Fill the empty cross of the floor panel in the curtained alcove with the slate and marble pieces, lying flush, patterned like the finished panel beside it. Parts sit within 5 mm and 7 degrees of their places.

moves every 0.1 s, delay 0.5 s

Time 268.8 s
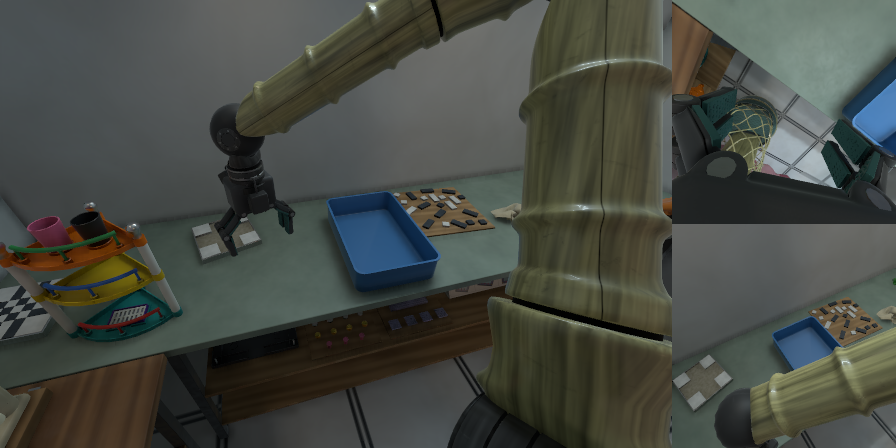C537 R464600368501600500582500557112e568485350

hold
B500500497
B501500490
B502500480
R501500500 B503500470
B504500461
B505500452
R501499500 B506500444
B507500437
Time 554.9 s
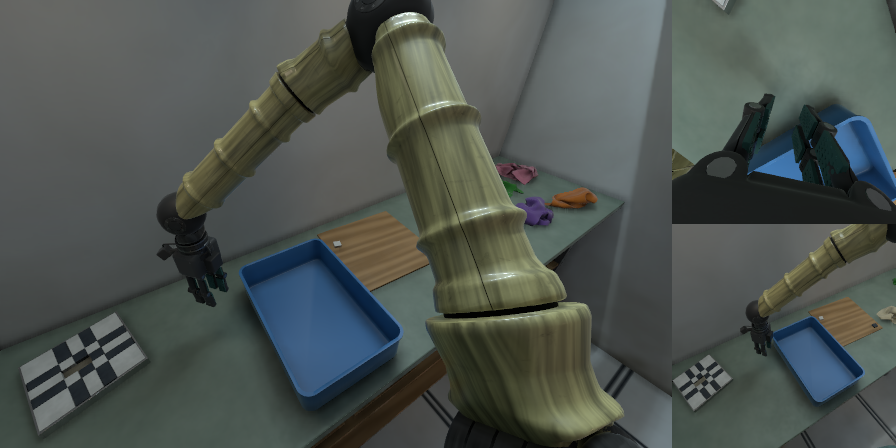C537 R434640369500600500529500596035e527506368

R548500522501493499500e550508500
R549499523501494499500e551508498
R550500522500494499500e551510497
R548500522500493499500e550511495
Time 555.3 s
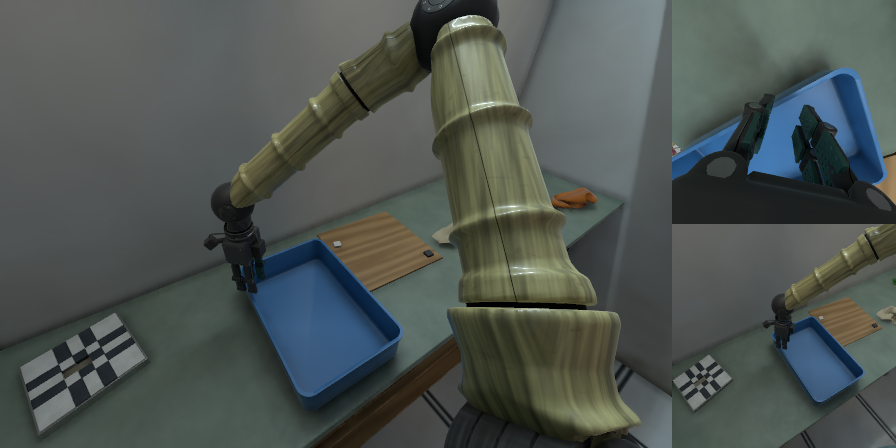C537 R453640377499600500521500598035e544507371

R549500523500493499500e550513493
R549499522500494499500e549514491
R549499522501494499500e549515489
R549500522501494500500e548517487
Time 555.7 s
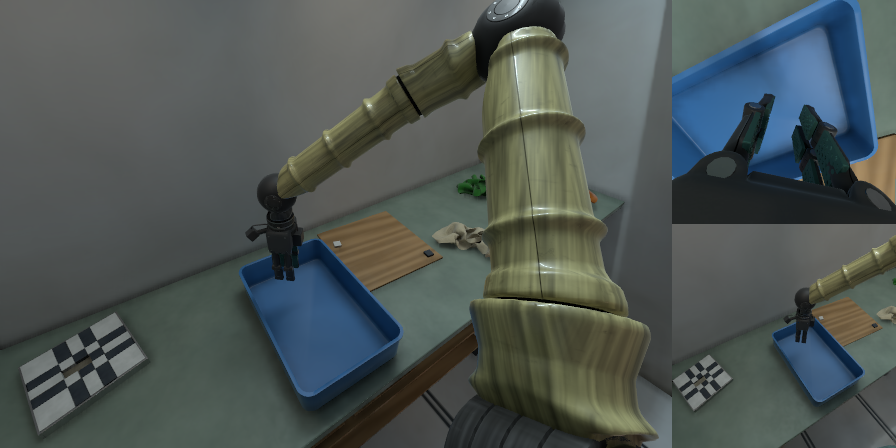C537 R474640387499600500511500599035e567510371

R549500523501493499500e546518486
R549499523500493499500e544519485
R549500523500494499500e542521484
R549501523501494499500e540522483
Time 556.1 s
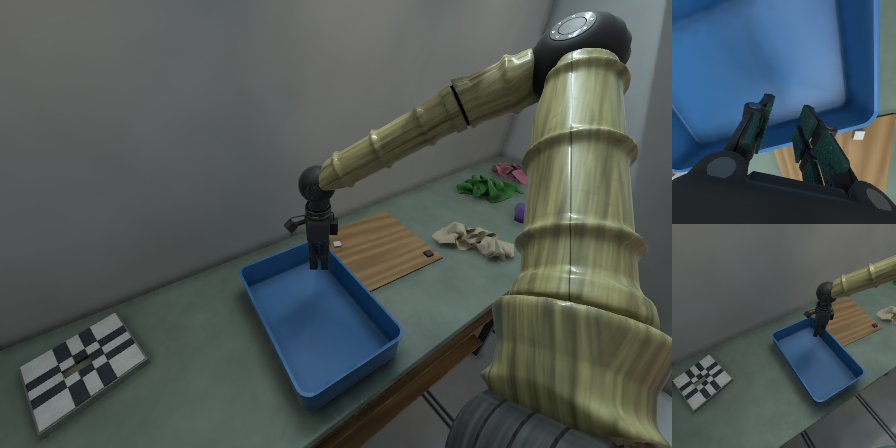C537 R498640398500600500500500600035e595518367

R550501523501494499500e538524482
R550501523501493499500e535524482
R549503522500493499500e532525483
R548505522500494499500e528524484
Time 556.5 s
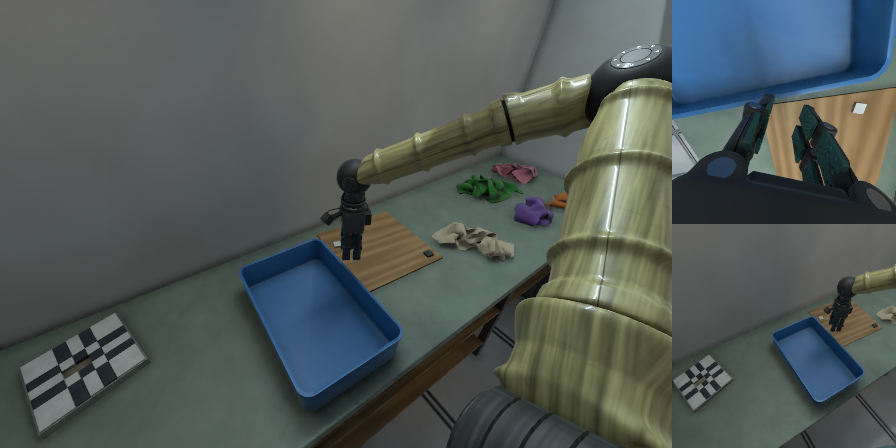C537 R520641407499600499489500599035e616527360

R549506523501494499500e524523485
R549508523501494498500e515506487
R548510523501494498500e497476493
R547512522501493499500e486461497
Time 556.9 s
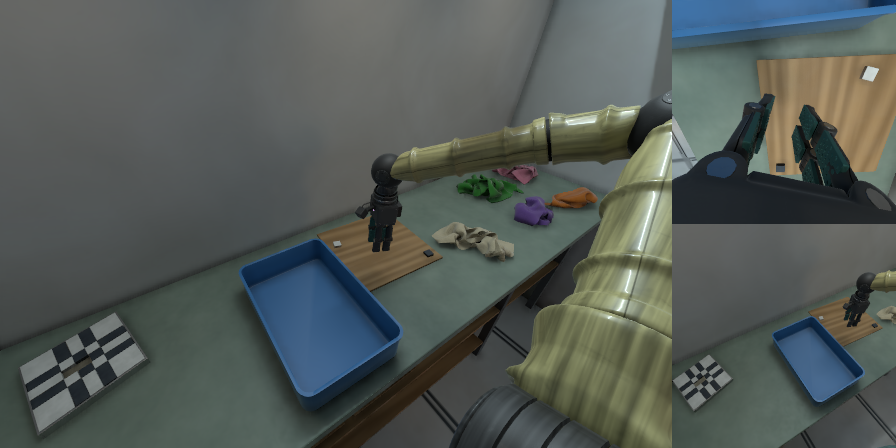C537 R539641416499600500480500598035e629536354

R543514520501494499500e482464501
R538517516501495499500e479473507
R531520513501495499500e478481511
R522522510501495499500e480491514
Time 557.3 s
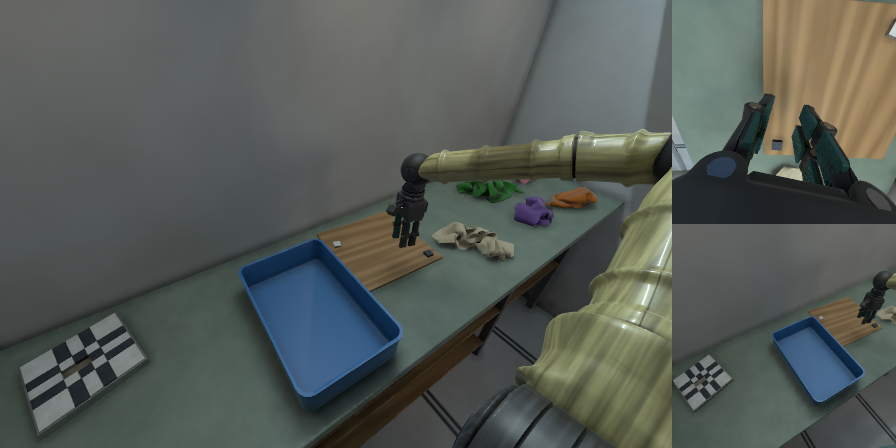C537 R559646425499600500471500596035e639545347

R515522507501496499500e482497515
R509520504501497499500e484501515
R505517502501498499500e490506512
R502514500500498500500e498511508
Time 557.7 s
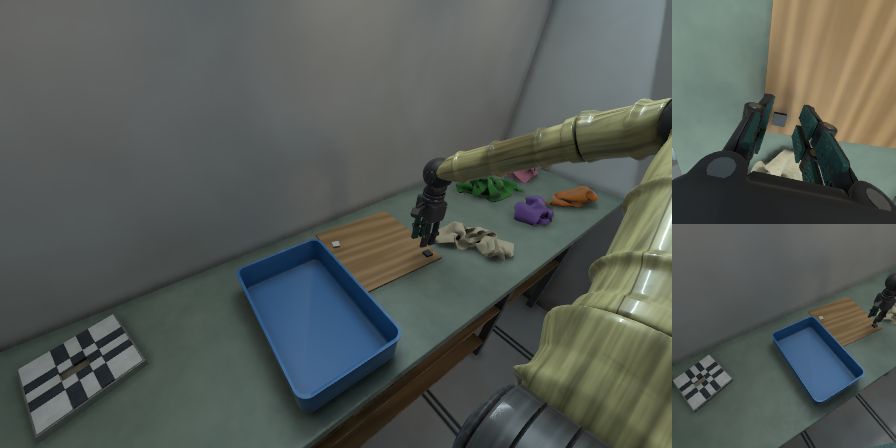C537 R576654433499600499462500593035e630531346

R500510499e504514505
R500506499e505513503
R500503500e505511502
hold
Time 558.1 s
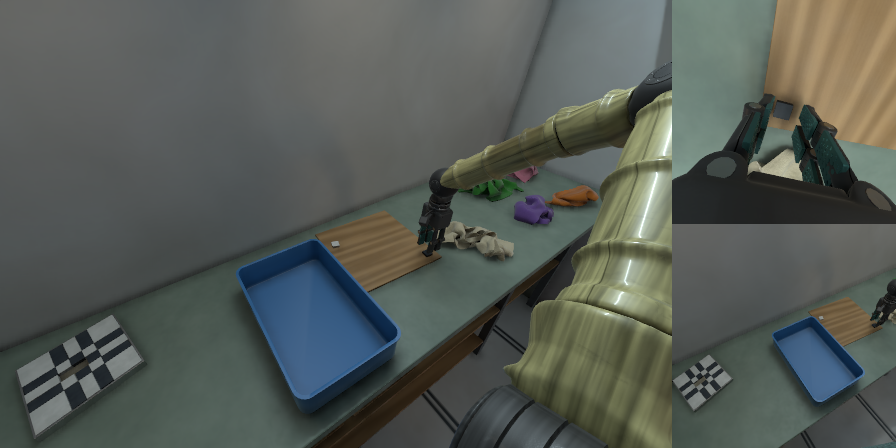C537 R582664435500600500457500590035e619526352

hold
hold
R500503499
R500506499
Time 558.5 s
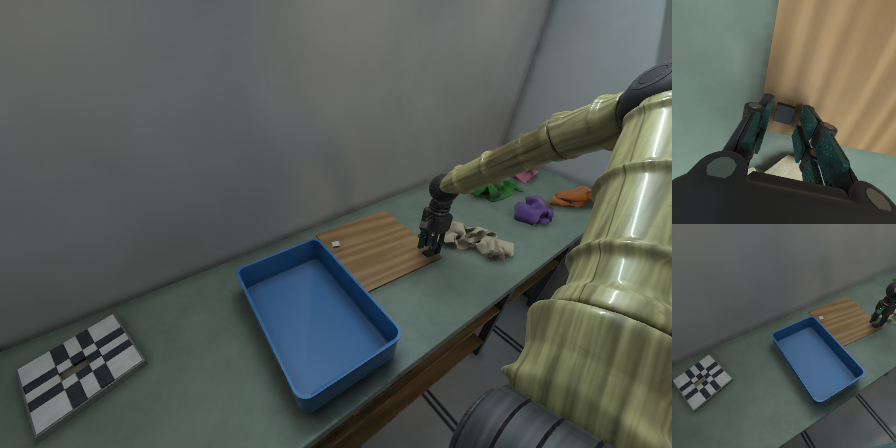C537 R583667436500600500456500590035e620527354

R500507499
R500507500
R500505500
R500503499
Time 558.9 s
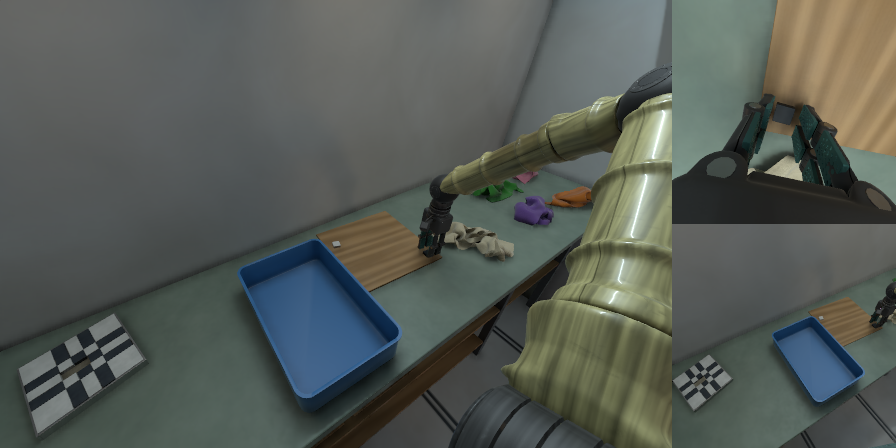C537 R584668436500600500456500590035e621529355

hold
hold
R499499499500500500485
hold
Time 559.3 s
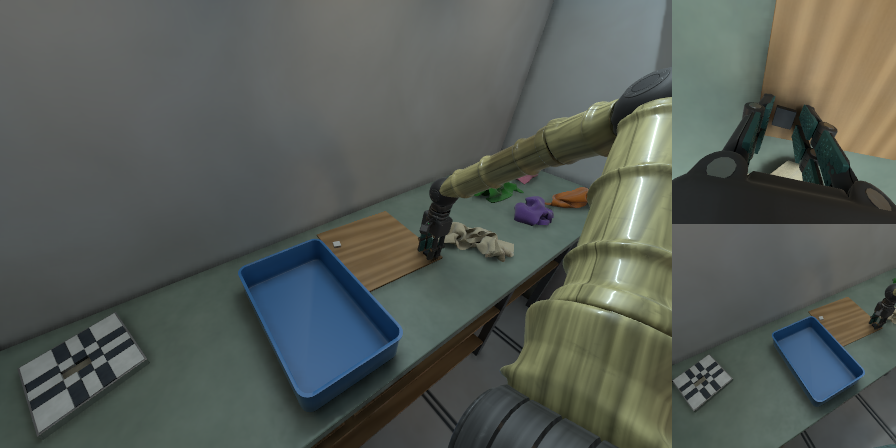C537 R585670437500600500456500590035e622530356

R499499499
hold
hold
R499499499501500499494
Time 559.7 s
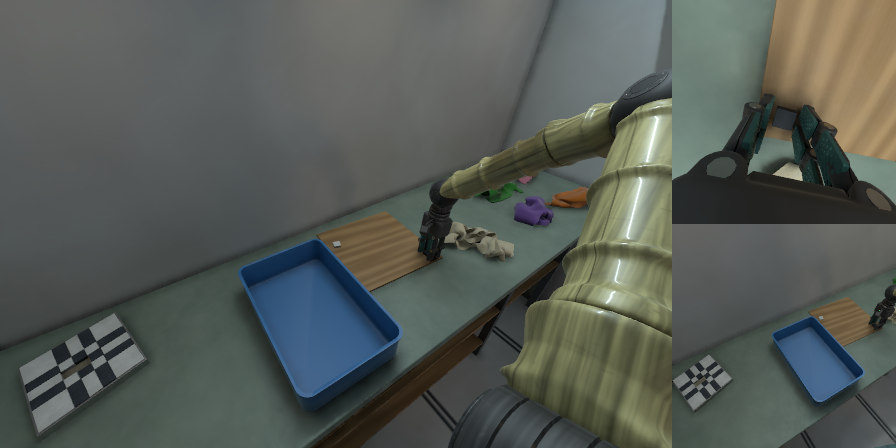C537 R585671437500600500456500590033e621531356

hold
R499500499500500500500
hold
hold
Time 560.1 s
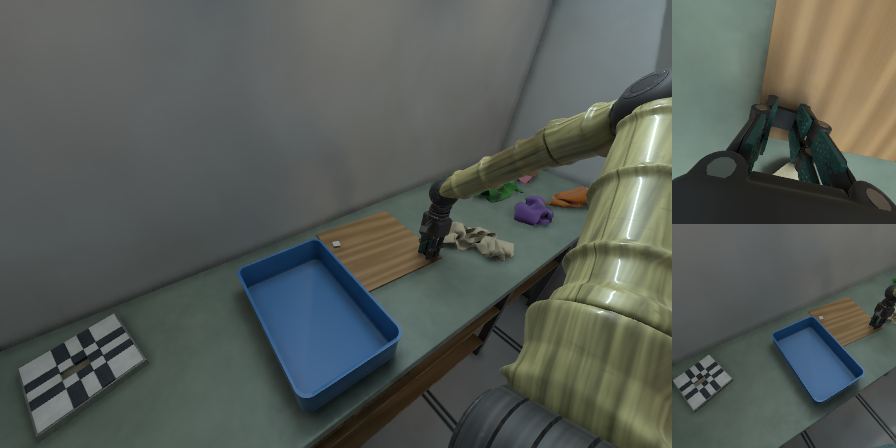C537 R584671436500600500456500590025e621530356

R499495500
R499490500
R499484499
R497479497500499500500e504494493
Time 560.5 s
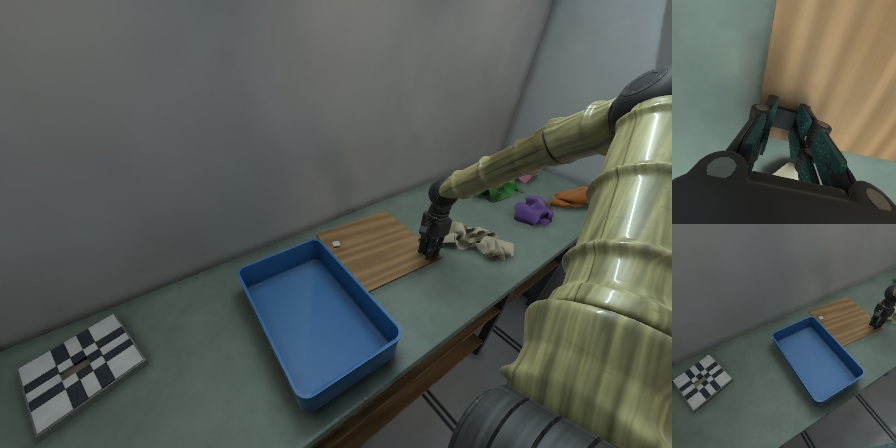C537 R584671436500600500456500590025e620530356

R491474496e503490492
R485472493500499500500e497485493
R477470489500498499500e482473497
R469471486500498499500e478472498
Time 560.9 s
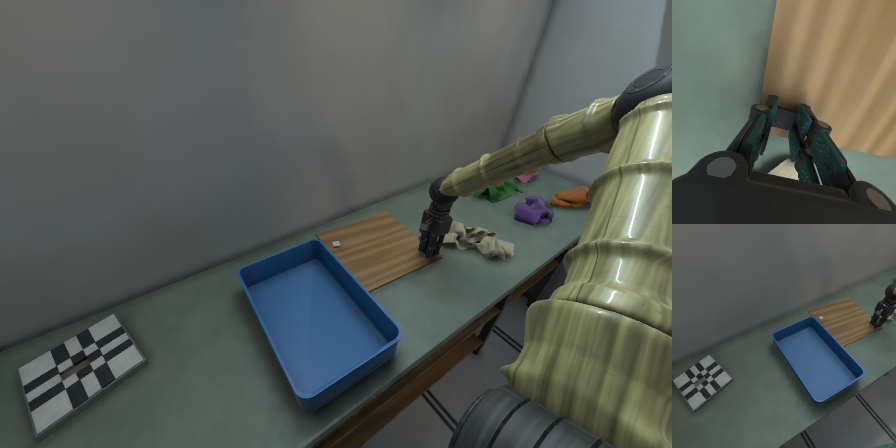C537 R584668436500600500456500590025e620529355

R459473483500498500500e481477498
R453477479499498500500e484484499
R451481478499497500500e484487501
R450485478500497500500e485491503
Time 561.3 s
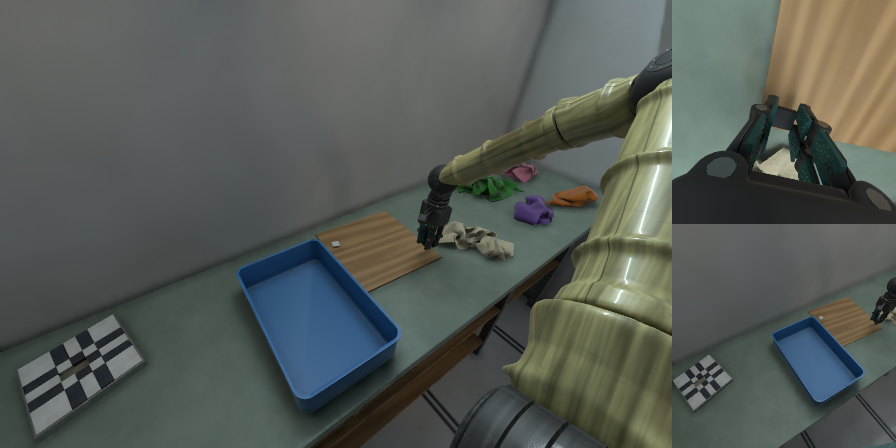C537 R577656433500600500454500589025e614517350

R451489479500498501500e484492504
R452493479499498501500e480493506
R453496480499498501500e478493507
R454498482500498501500e474491506
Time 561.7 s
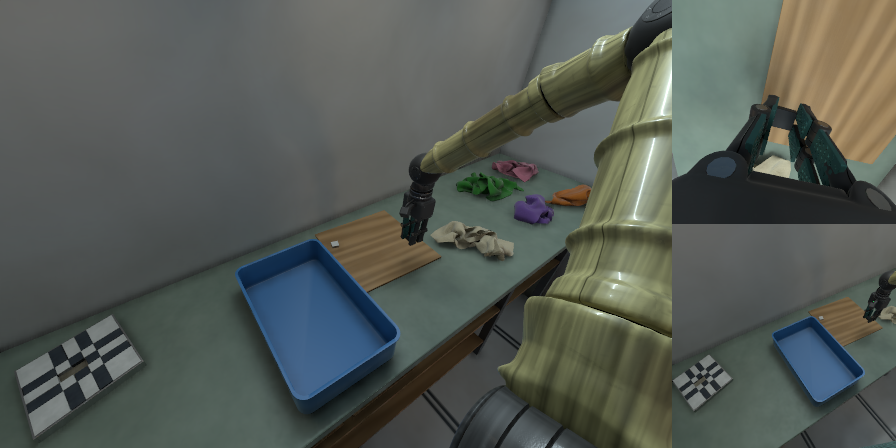C537 R558646425501600500451500587025e603504349

R454499481500497501500
R450496478500497501500
R447495476500498501500
R447497476499498501500
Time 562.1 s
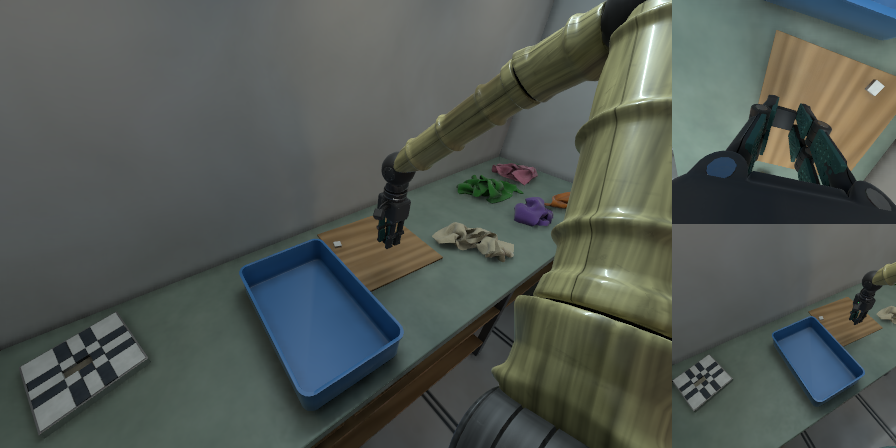C537 R542641418501600500448500586025e599500352

R449498478499498500500
R451500479500497500500e463495505
R451501479500497501500e464496504
R450499478500498501500e462496502
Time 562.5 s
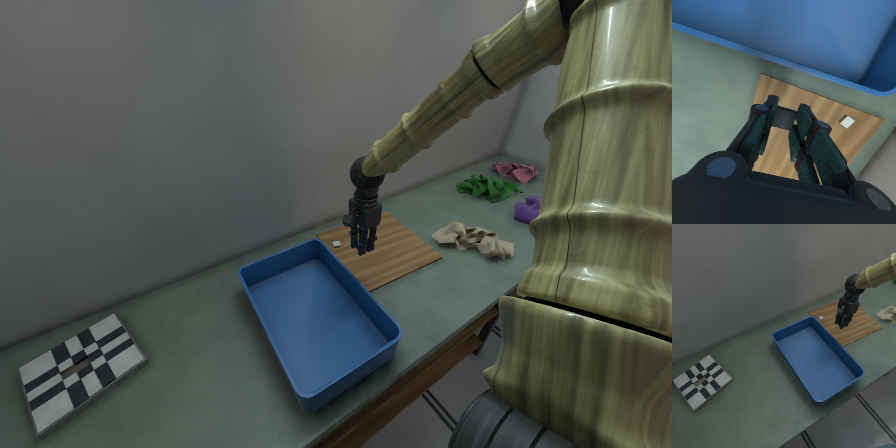C537 R520640409500600501445500584025e583494353

R449499477500498501500
R449499478500498501500
R450500479500498501500
R450499479500498501500
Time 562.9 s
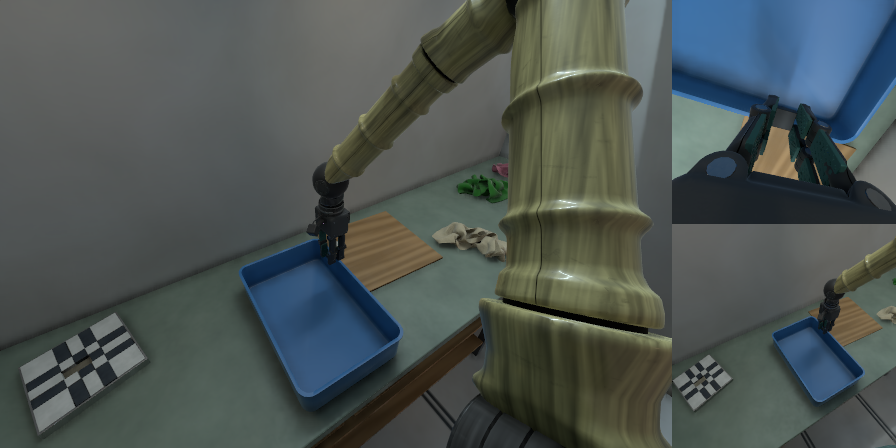C537 R499640399501600500442500582025e566491356

R449499478500497500500
R450499478499497500500
R450500478499498501500
R450500478500498501500e464505496
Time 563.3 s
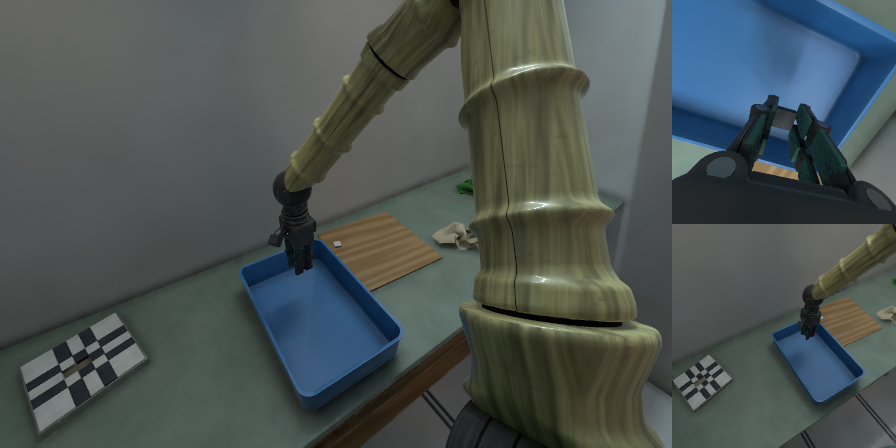C537 R474640389500600500439500580025e543489356

R450500478500498501500
R450499478500498501500
R450499478500498500500
R450499479500498500500
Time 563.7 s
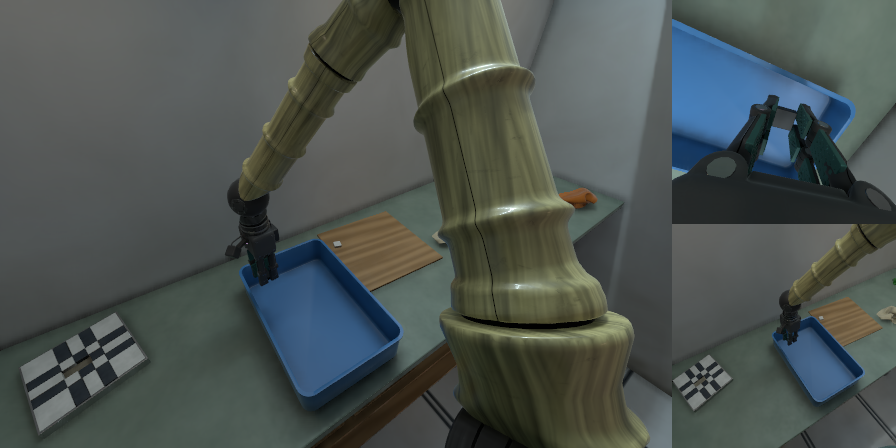C537 R452640379501600500436500577025e525489354

R450500478500497501500
R450501478500497501500
R450501478500498501500
R450501478500498501500
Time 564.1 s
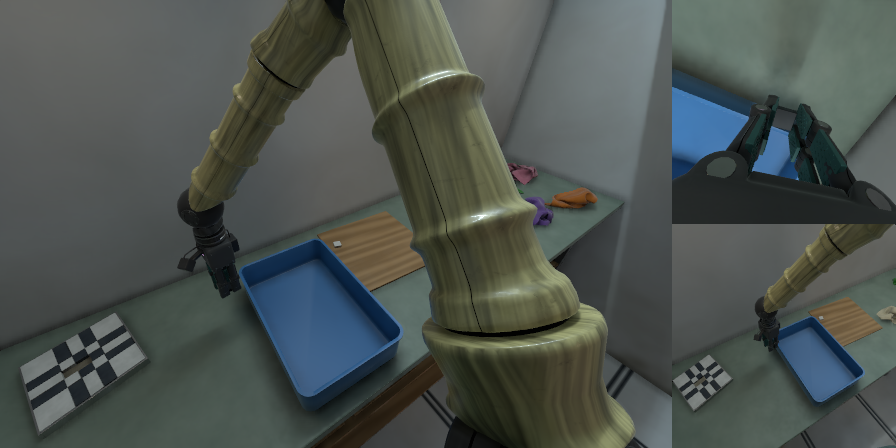C537 R433640371500600500434500575025e512491352

R450503478500497500500
R450504478e466518491
R451505479500498501500
R451506479500497501500e468523494
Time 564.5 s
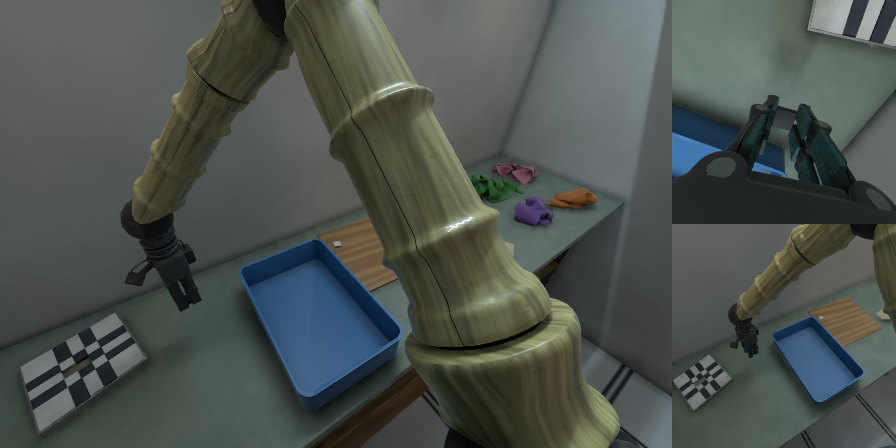C537 R409640360500600500431500573025e492496346

R451509478e468526494
R451512479500498501500
R452515479500497501500
R454518480
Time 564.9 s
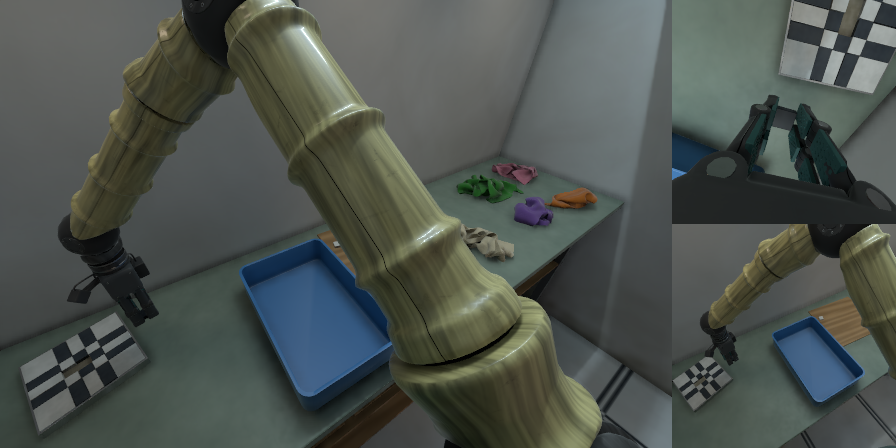C537 R387642351501600500429501570025e476504342

R459524482501498501500
R464529485501498501500
R474530489500498501500
R485527494e487528502
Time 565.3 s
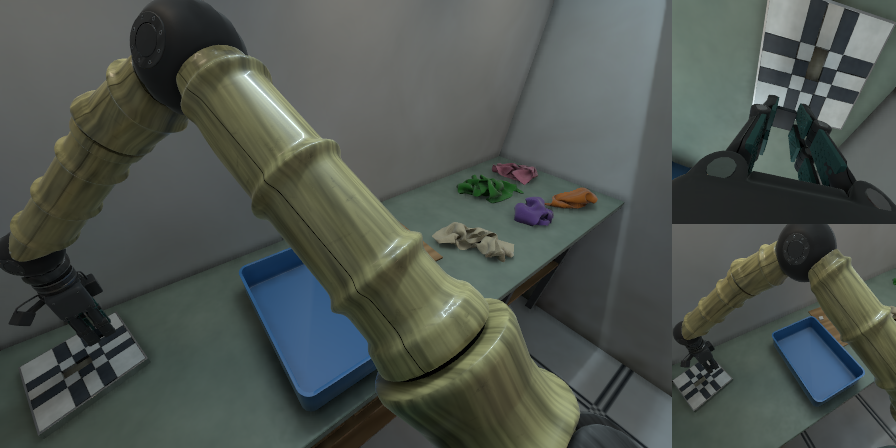C537 R366647341501600500426501567025e461516338

R494521498500499501500e494521506
R498515500e496513503
R500509500e497507501
R500505499e499503500
